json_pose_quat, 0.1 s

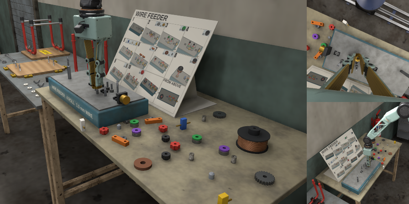R 804 137 951, 0 -1 -100, -26 96 -1, 19. Base. Camera 311 -862 1308, 57 73 -38, 79 -61 1
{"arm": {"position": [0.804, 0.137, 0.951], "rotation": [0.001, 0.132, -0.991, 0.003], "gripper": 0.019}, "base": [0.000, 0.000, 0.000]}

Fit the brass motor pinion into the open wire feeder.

{"arm": {"position": [0.804, 0.137, 0.939], "gripper": 0.000}}
